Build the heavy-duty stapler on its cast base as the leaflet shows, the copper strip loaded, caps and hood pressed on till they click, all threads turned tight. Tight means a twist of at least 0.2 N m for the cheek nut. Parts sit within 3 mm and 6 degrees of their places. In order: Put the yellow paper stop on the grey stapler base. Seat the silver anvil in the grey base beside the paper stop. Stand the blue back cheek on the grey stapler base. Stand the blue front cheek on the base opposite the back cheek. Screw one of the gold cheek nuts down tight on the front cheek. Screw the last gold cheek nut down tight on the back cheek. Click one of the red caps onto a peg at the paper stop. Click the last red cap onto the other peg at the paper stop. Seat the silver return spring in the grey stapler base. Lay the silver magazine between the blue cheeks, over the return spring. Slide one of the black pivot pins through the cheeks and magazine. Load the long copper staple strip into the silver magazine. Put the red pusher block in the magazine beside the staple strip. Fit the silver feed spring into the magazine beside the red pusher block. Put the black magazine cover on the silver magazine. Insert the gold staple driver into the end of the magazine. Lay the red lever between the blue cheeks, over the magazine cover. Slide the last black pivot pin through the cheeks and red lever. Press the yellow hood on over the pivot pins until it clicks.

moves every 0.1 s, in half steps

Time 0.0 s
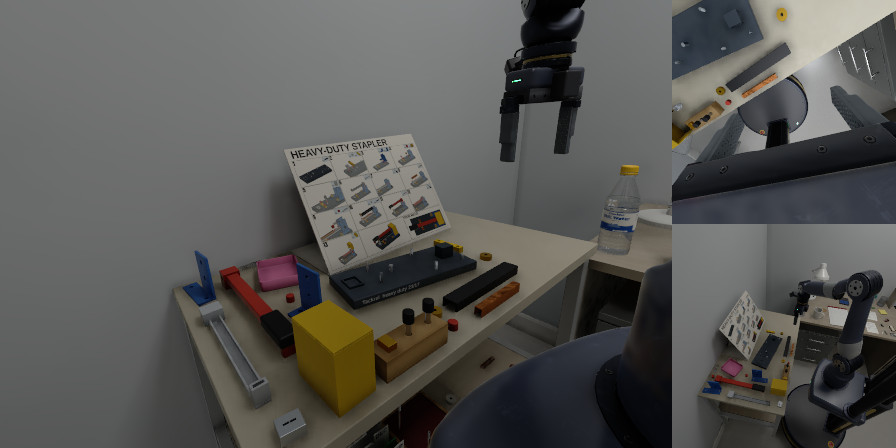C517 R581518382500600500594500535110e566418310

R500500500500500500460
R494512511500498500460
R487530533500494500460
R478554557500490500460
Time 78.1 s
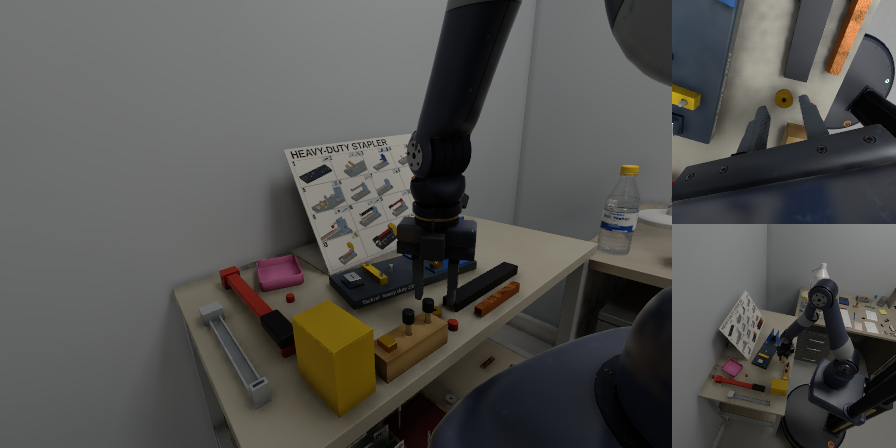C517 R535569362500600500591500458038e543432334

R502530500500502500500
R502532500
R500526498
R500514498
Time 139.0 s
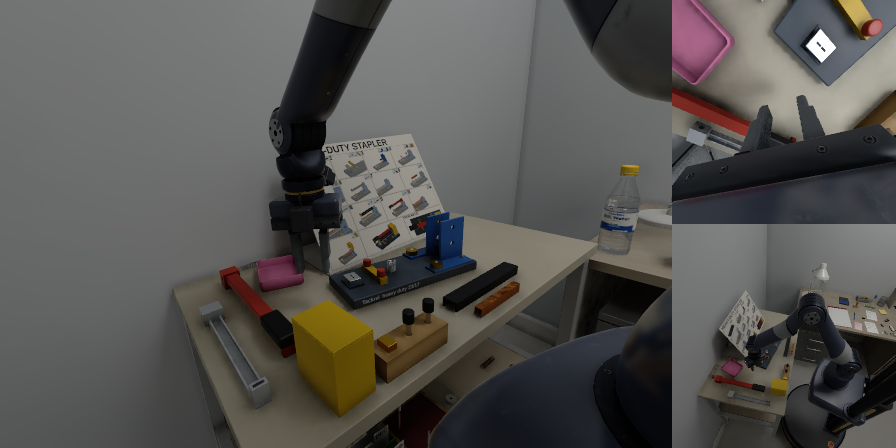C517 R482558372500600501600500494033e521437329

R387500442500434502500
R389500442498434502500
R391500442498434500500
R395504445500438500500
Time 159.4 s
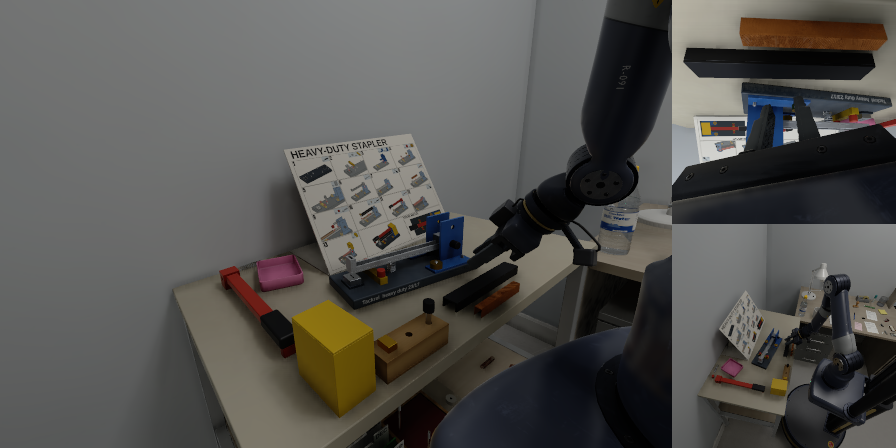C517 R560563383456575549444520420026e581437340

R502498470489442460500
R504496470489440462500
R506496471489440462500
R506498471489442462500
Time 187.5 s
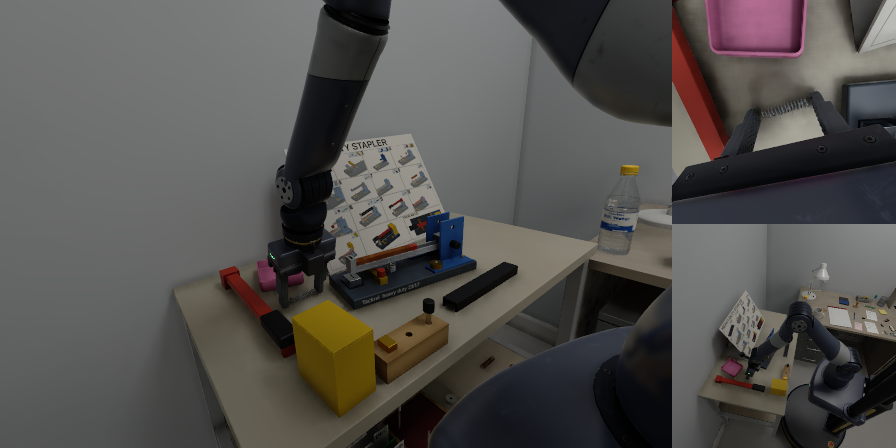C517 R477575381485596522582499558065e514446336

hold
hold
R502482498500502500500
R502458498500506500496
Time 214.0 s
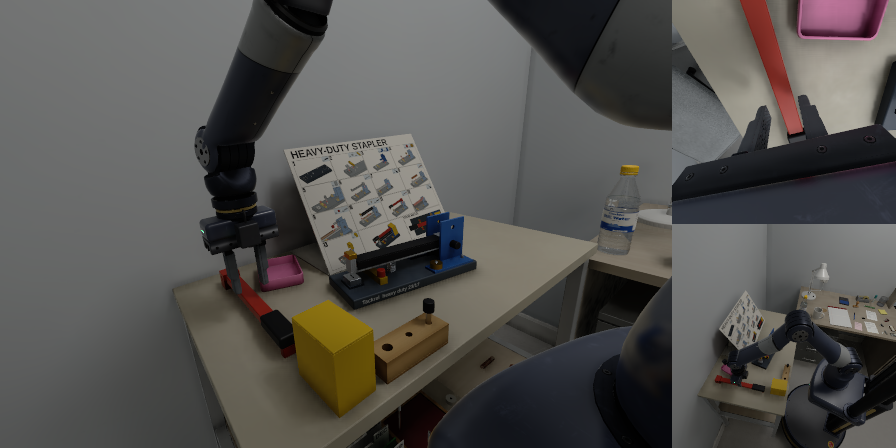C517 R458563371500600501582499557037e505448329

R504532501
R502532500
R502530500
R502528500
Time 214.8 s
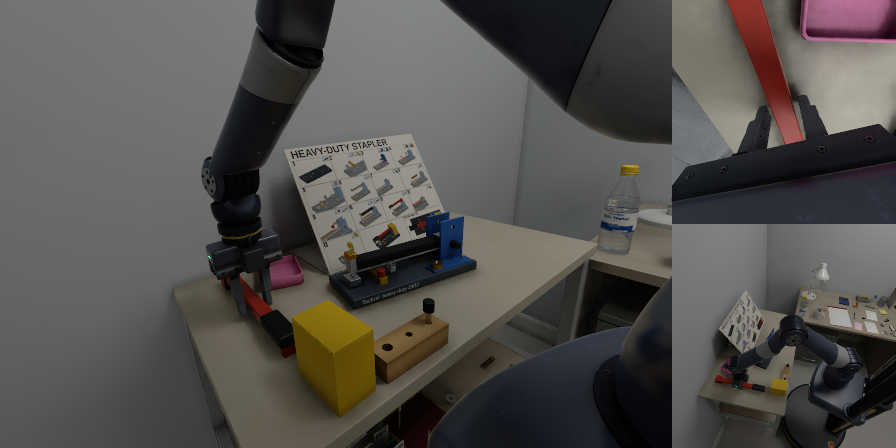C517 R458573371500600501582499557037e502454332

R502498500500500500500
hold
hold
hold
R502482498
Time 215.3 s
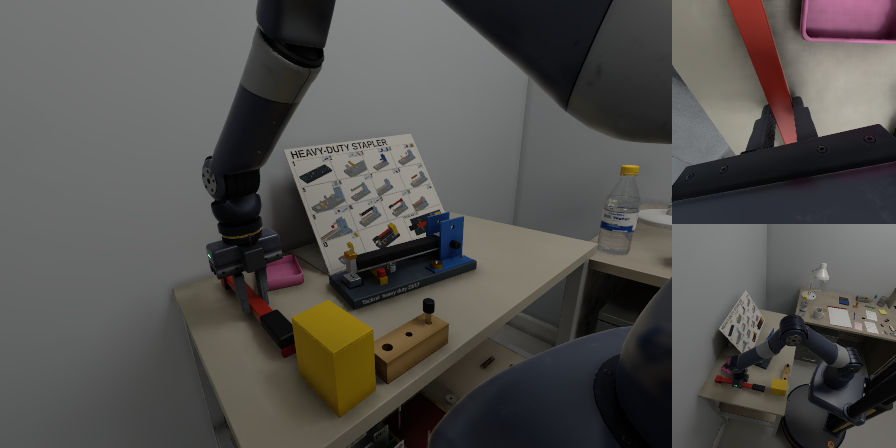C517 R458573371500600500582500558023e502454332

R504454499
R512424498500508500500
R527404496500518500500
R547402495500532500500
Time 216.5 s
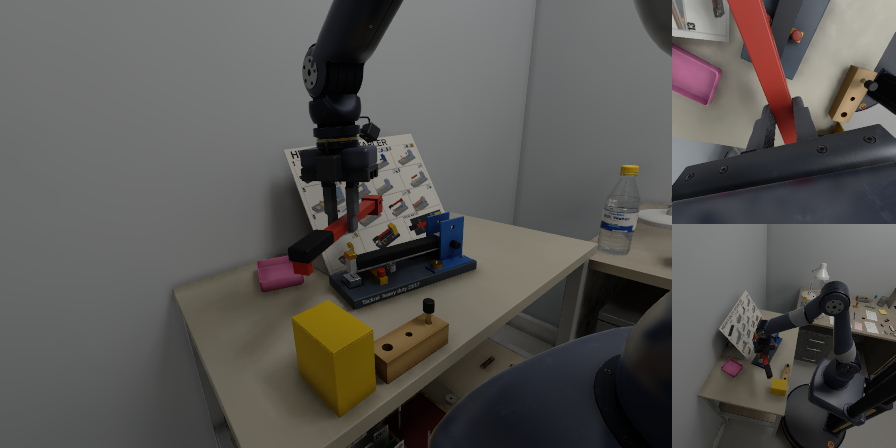C517 R502539373499600501587501451023e535425319

R579484558500572500500
R573490569500570498500
R570494575500568498500
R556506562500554500500
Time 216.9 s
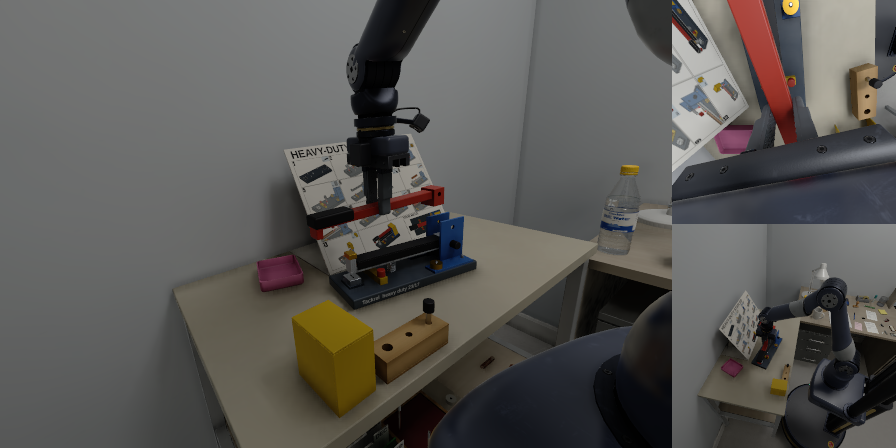C517 R518538388500600500550500414023e542426325

R531528535502532500500
R514532516502514500500
hold
R502500500500500500500
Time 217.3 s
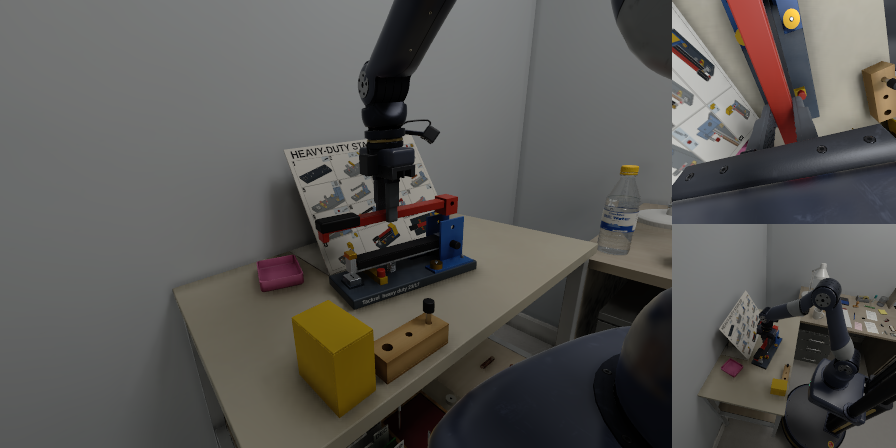C517 R520543391500600501541501409023e542429331

R500498498
hold
hold
R500500498509500505500
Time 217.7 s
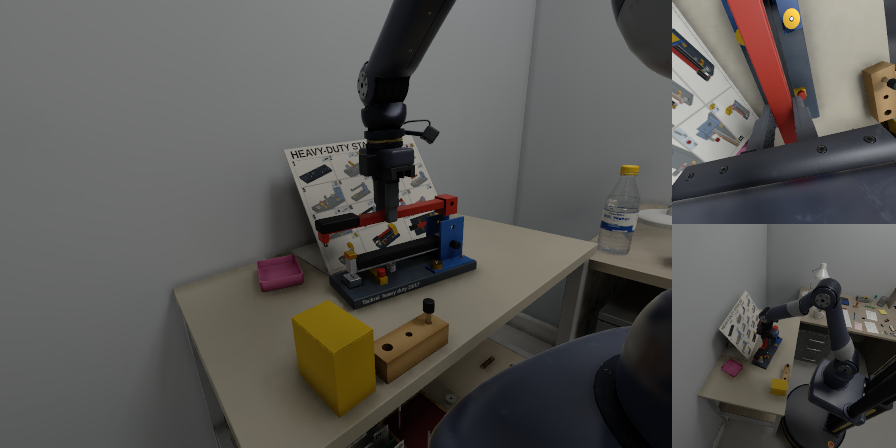C517 R520543391500600502541502409023e542429331

R501504496519500509500
R503506496517500506500
R502506498510500503500
R502504498
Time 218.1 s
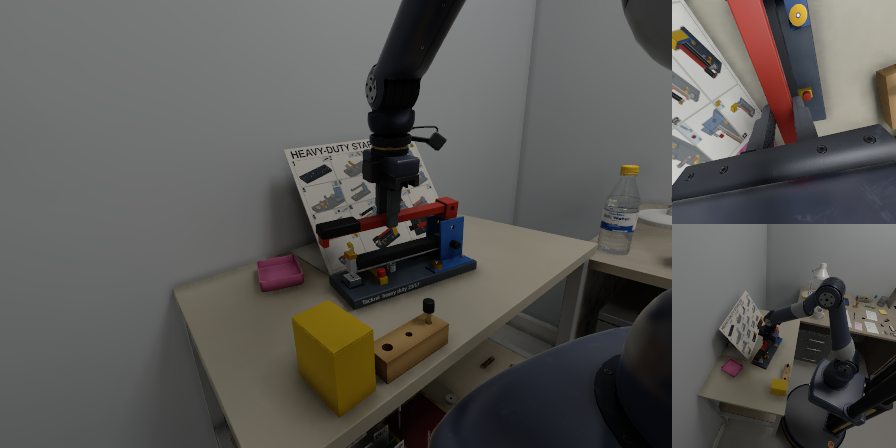C517 R520545391496599511541512410023e543427328

R503502496
R503502496498500500500
R500506498494500499500
R500510500488502496500
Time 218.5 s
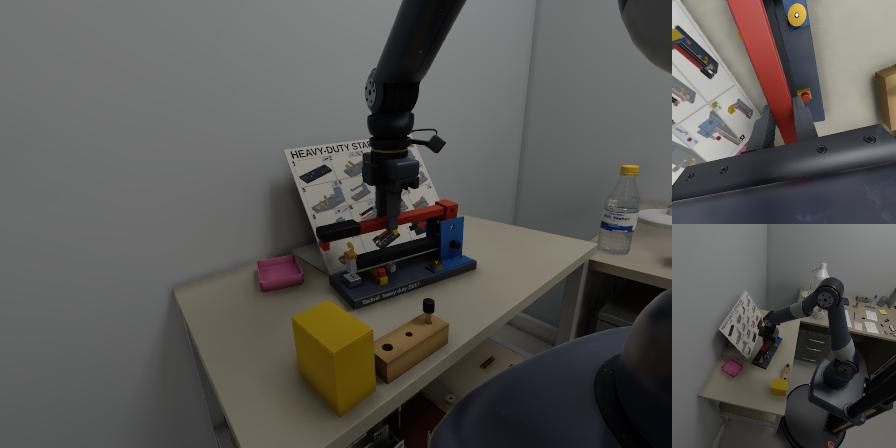C517 R520546391496600509541509410023e543428329

R500514500485502494500
R500520500489500494500
R500524500492500497500
R502524498
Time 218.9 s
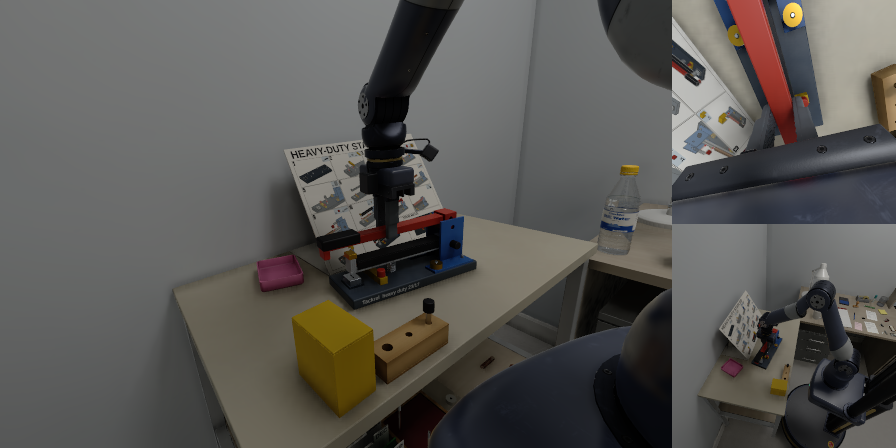C517 R520552391500600501541500409023e541432335

R502522498
hold
R500502498
hold
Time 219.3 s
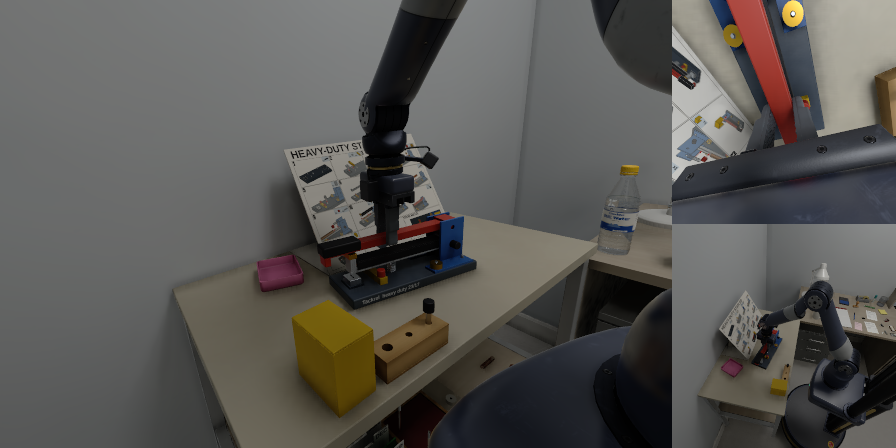C517 R520554391500600501541501409023e540434337

hold
hold
R502500500
R502506500
hold
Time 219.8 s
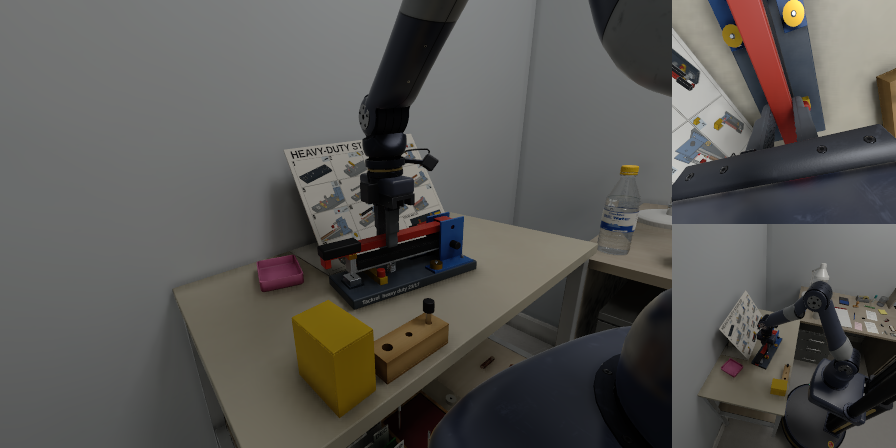C517 R520555391500600501541501409023e540435337

hold
R502498498
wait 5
R500498500500500500510
R500498500500500500507
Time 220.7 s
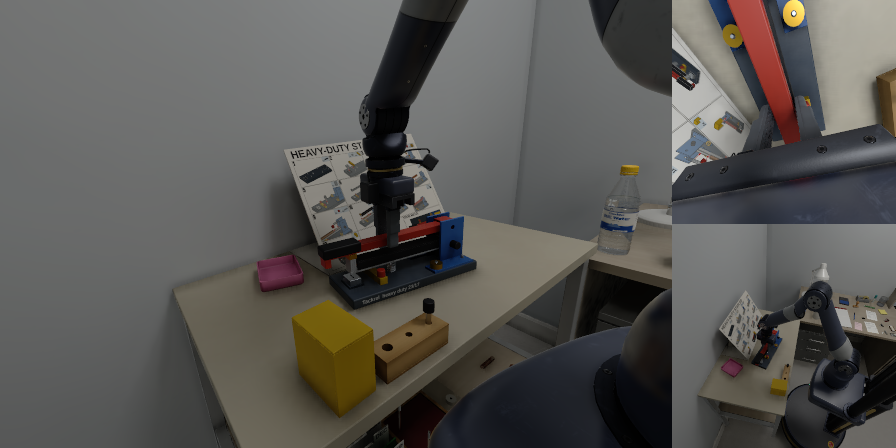C517 R520555391500600501541501409033e540435337

hold
R502500498
R502486498
R503462496
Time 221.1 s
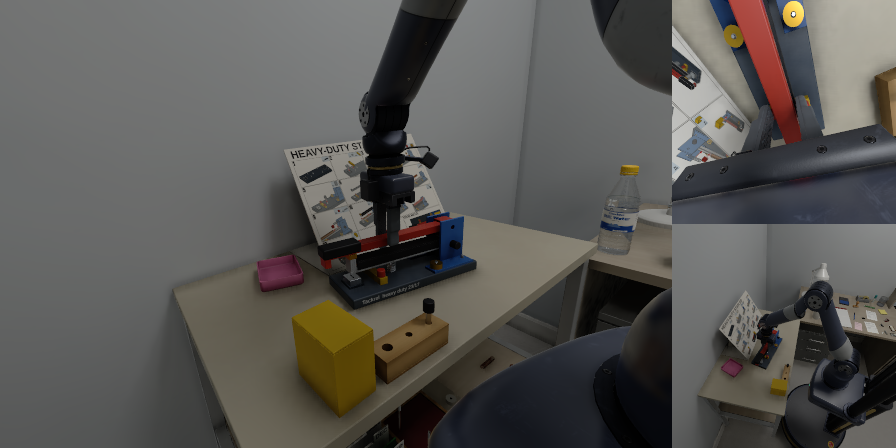C517 R520553391500600501541501409030e540434337

R505450478501508490500
R512458443504520472497
R518476414504530456500
R522496400505536450500
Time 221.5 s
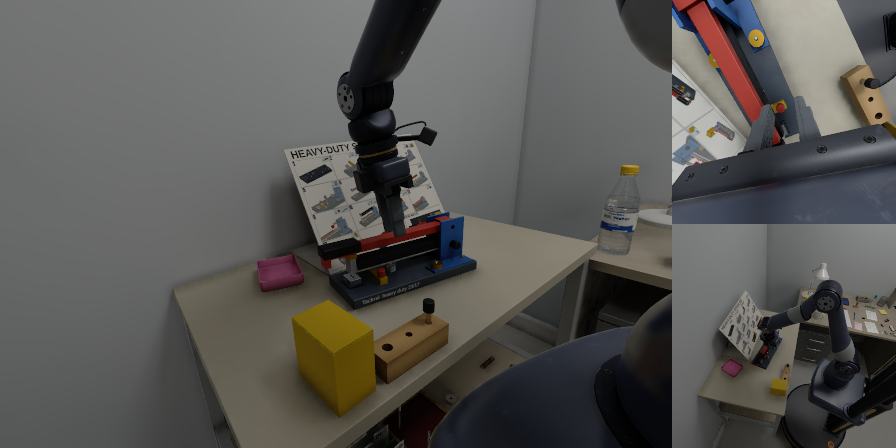C517 R522546380518598502528496404027e538428327

R523508396505538448500
R523508392508538447500
R523508394508536447500
R523510394506536446500
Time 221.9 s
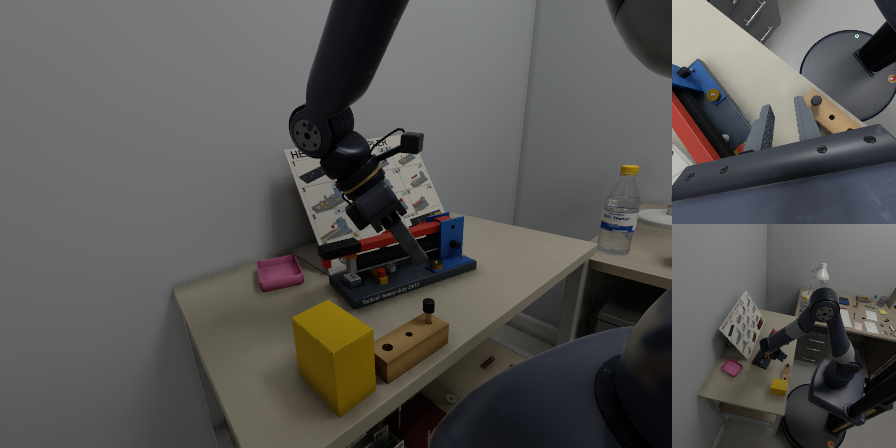C517 R527548355558581495495498400027e526430322

R518518416504530458500
R509532451501518476500
R505534478499508490500
hold
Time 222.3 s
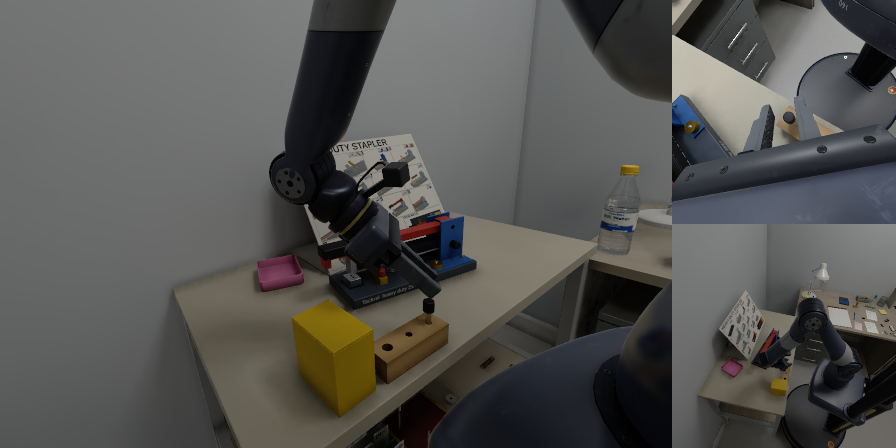C517 R529554345570570489484501401027e516437325

hold
hold
R502516500
R502532500
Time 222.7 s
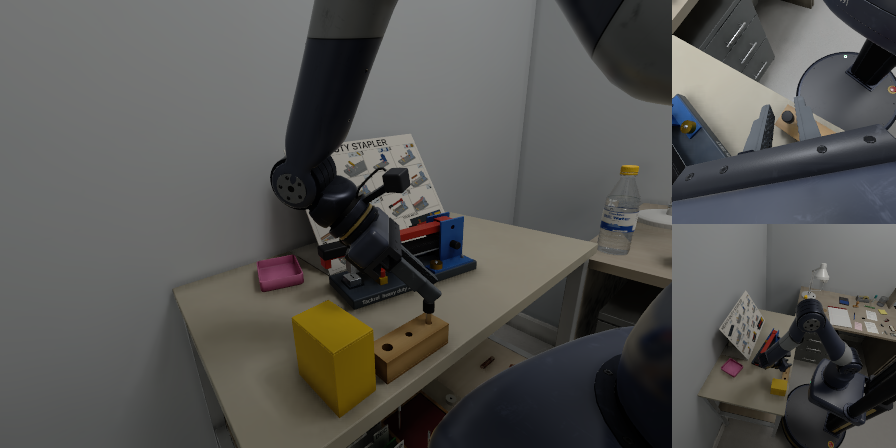C517 R529555345570571489483501401027e515438326

R502534500
R502530500
R500518500
R500504500500500502472
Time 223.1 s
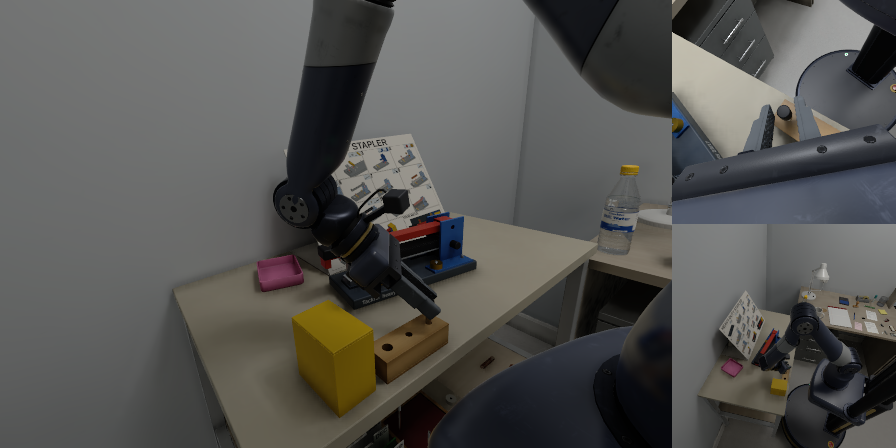C517 R529562346570570489483501401027e512443329

R502498500
hold
hold
hold
hold
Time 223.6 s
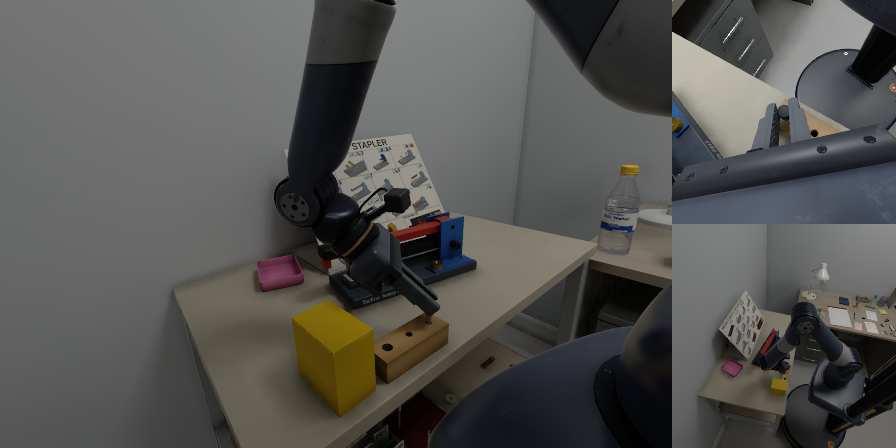C517 R529561346570571489483500401014e512443329

R500494498
R500472498
R504448501500502502500
R510438503498508516500
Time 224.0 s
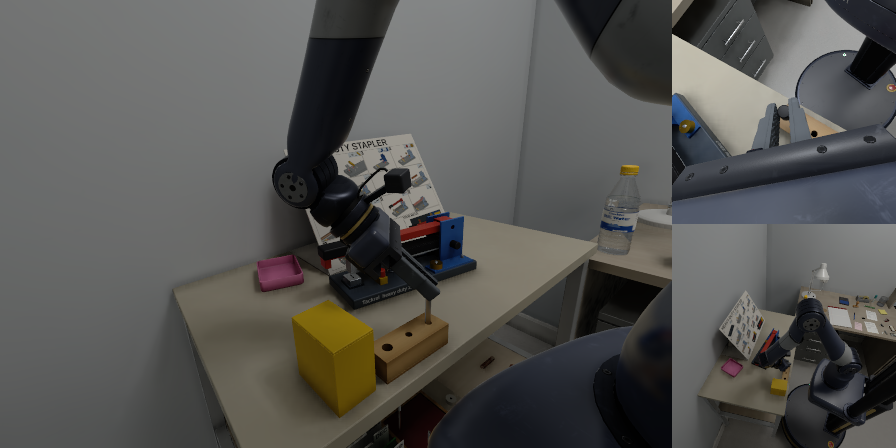C517 R529554346568573488482500402014e515438326

R515446508494514531500
R520472513491520547500
R524498518488526557500
R523508521487528561500
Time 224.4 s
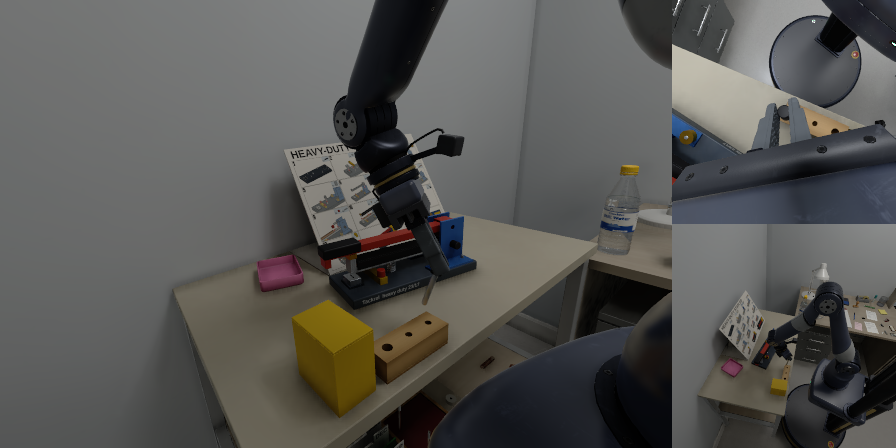C517 R534549349534590473469483406014e534427324

R523510523489528561500
R525508524493528562500
R526506528495530562500
R530506532504534559500
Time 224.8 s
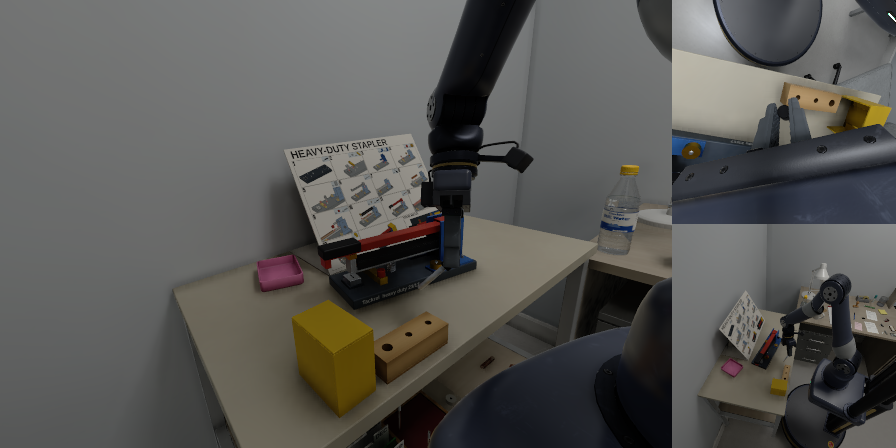C517 R539551355483592466462462416014e552426329

R535506539513540552500
R540506544522544544500
R544508549532548533500
R547508551540550518500
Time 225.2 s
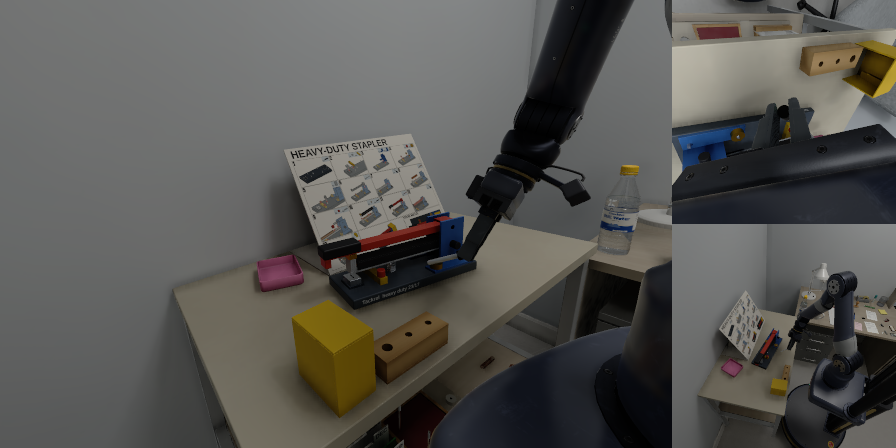C517 R548553365448586496446464424014e569428331

R548506549544550506500
R544506543543546498500
R541504536537542493500
R536504533533540493500
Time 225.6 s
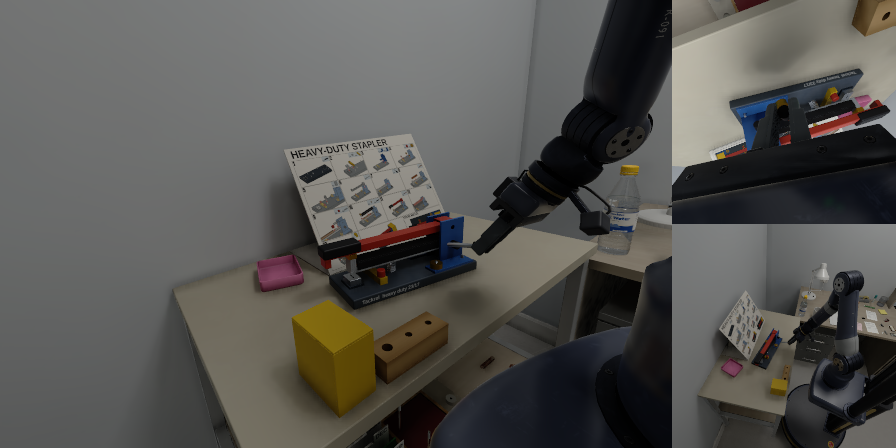C517 R558554375455581539422486439014e575427327

R534504531533536495500
R534502533531536494500
R521500539525528495500
R502500545515516496500
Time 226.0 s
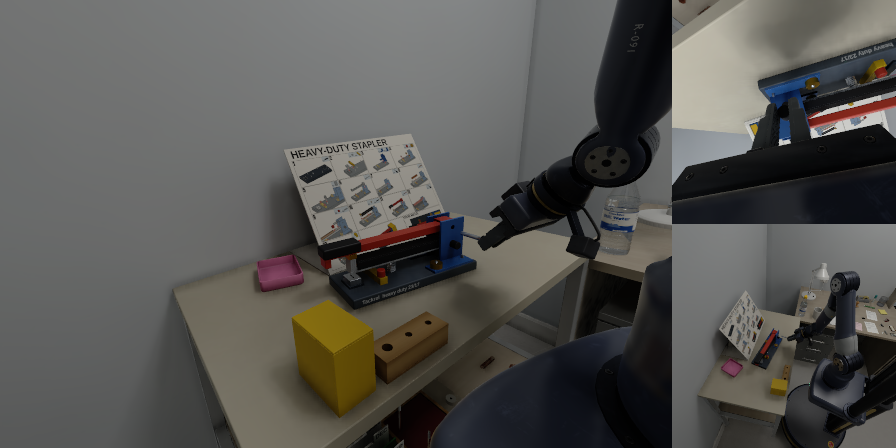C517 R563555383469571563410499457014e577430331

R493500535
R496498514502502500500
R500498502
hold
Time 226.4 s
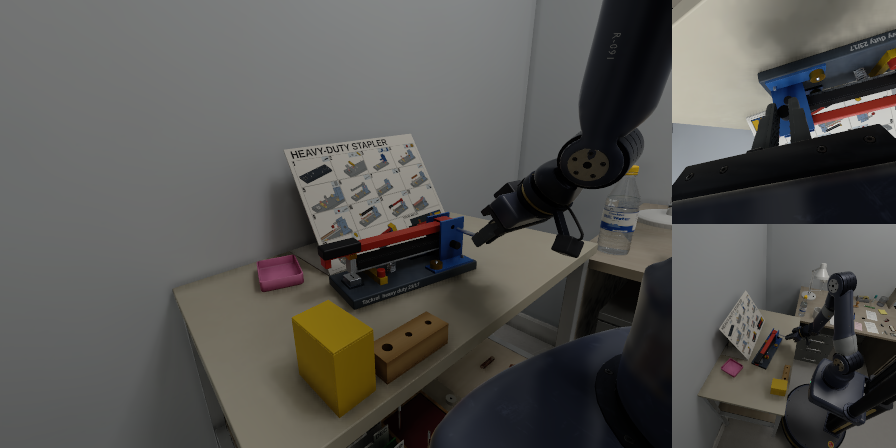C517 R563555386471570565409500459014e575431333

hold
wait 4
R498498502
R495498503
R493498507502500500500
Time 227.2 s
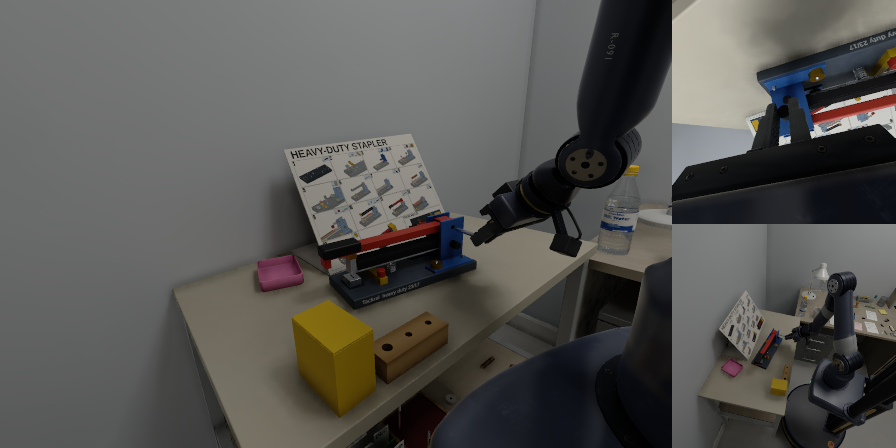C517 R562555387471570565409500459014e575431334

R495498507
R495498507
R495498509
R495498509
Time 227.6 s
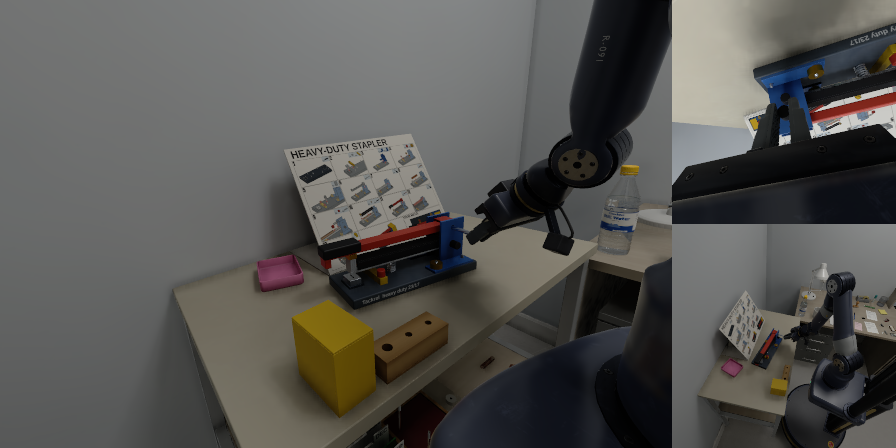C517 R561554389471570565409500459014e574431334

R497500508
R497500508
R497498510
R497498510
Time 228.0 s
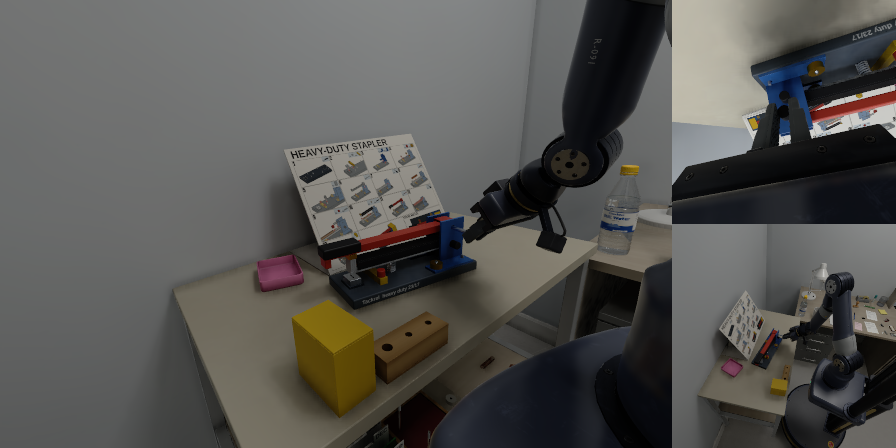C517 R560554391471570565409500459014e573431335

R495500509
R495500507
R497498508
R497498508
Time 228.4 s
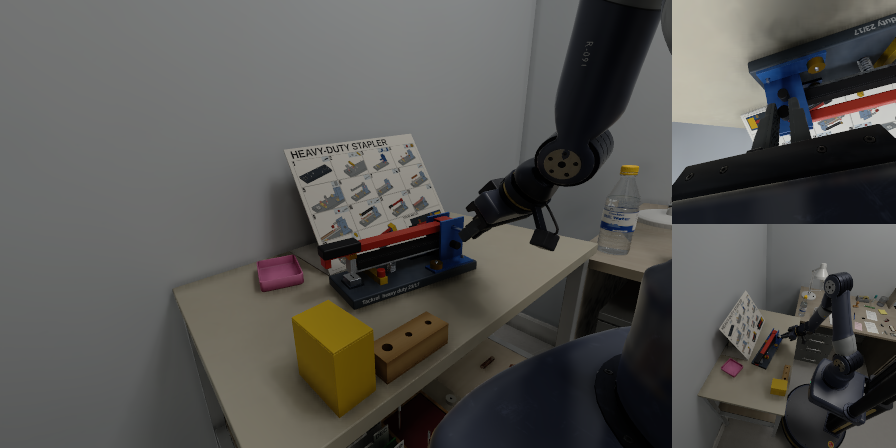C517 R559554393471570565409500459014e572432335

R497498510
R497500510
R495500509
R495500507
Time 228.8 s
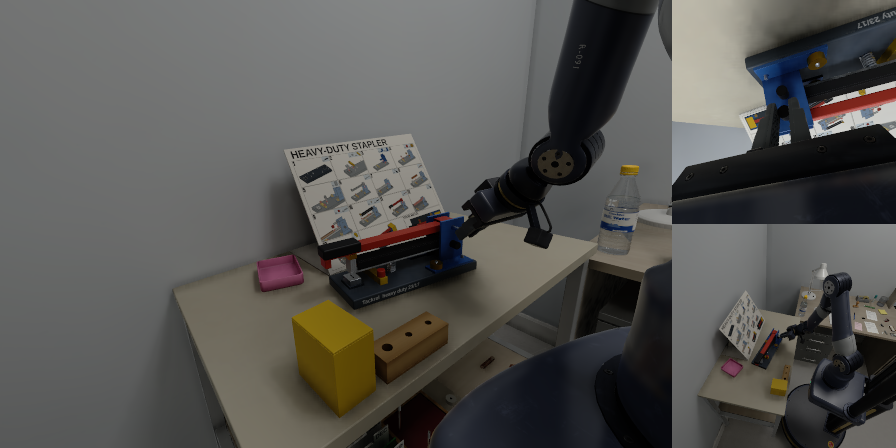C517 R558554395471570565409500459014e571432336

R497498508
R497498510
R497498510
R495500507
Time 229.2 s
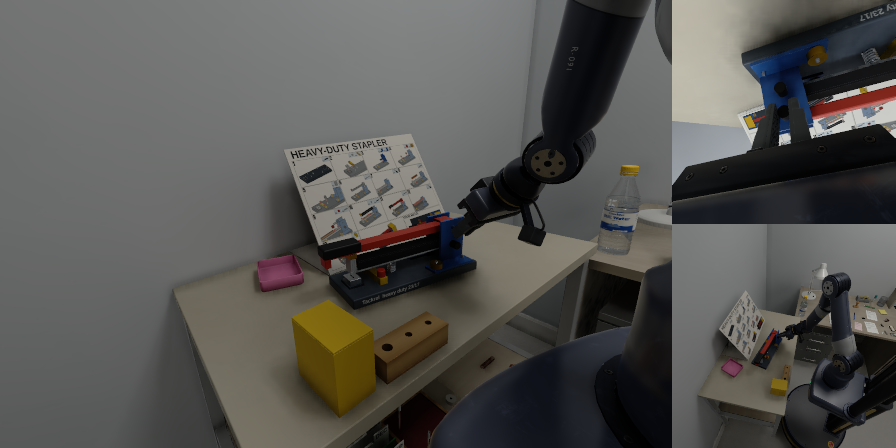C517 R557554397471570565409500459014e570432337

R495500507
R497498510
R497498510
R497498508
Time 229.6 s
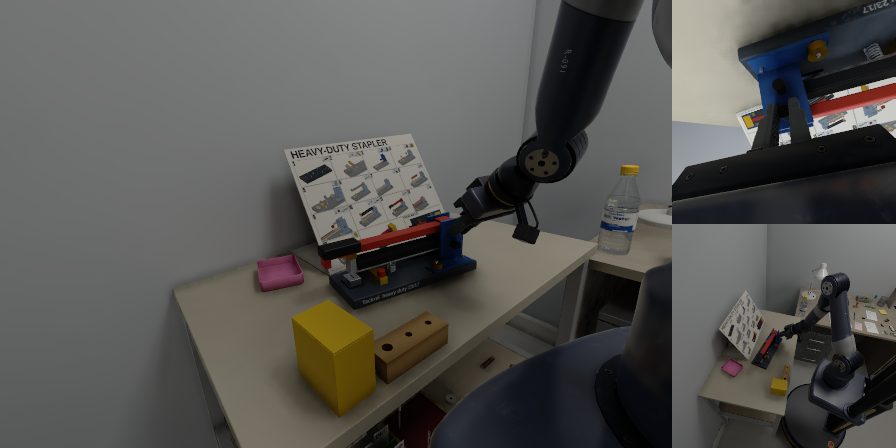C517 R556554399471570565409500459014e569433337

hold
R500498502
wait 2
R500498502502500500510
R500498502502500500508
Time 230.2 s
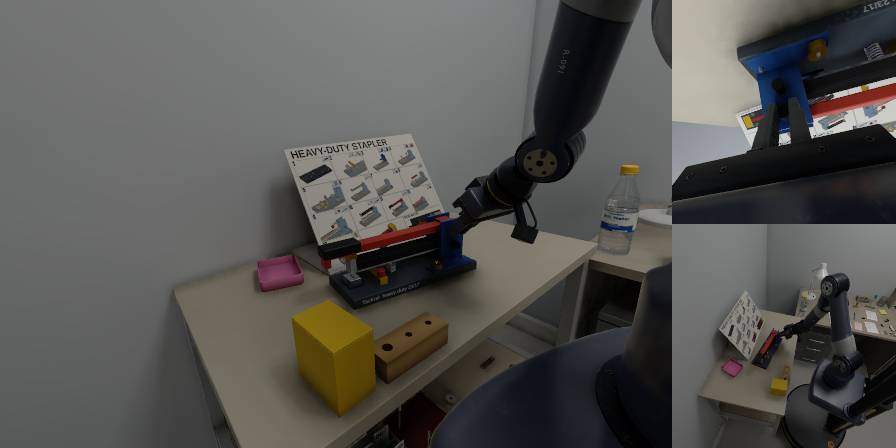C517 R556554400471570565409500458018e569433338

hold
hold
R503500492
R511500467500498500500
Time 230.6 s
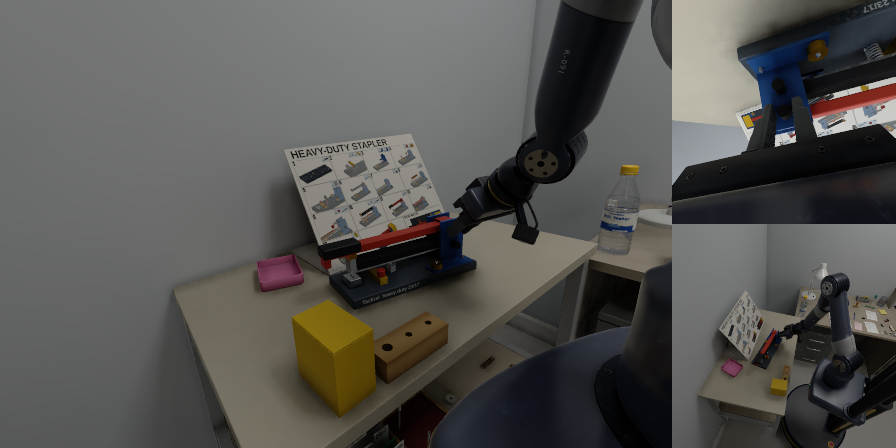C517 R556554398470570565409501458022e569433338

R508496441499492496540
R477488422496472485540
R442482413493452475540
R419478414492440471540
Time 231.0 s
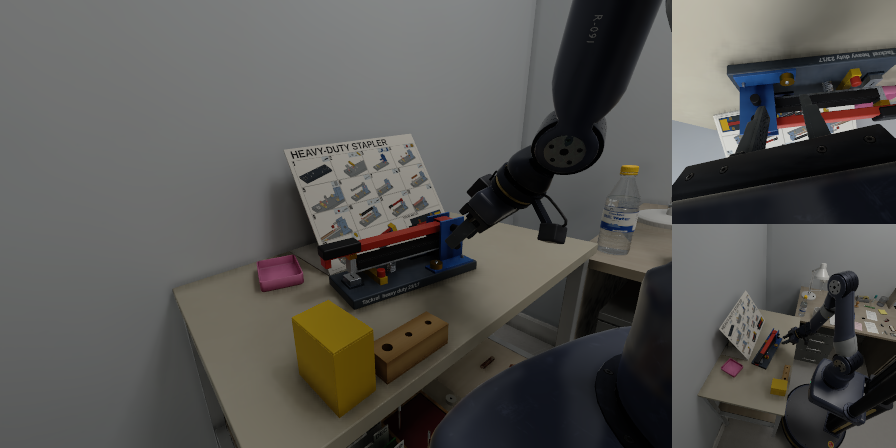C517 R551552384466575557419508441040e568427329

R415478419490438468540
R416480423492440469540
R419482428492442471540
R427484433492446473533
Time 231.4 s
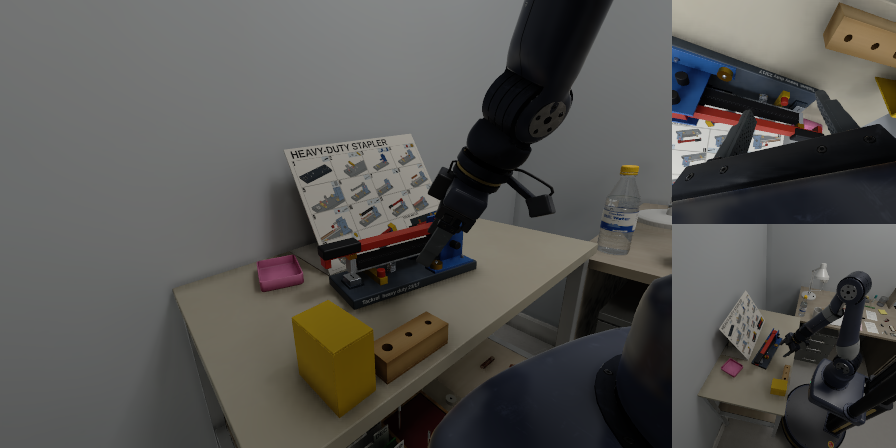C517 R531547365465587534462519410081e557419315

R432486438493448475500
R430488438493450477500
R426490435491448475500
R427490433492444473500
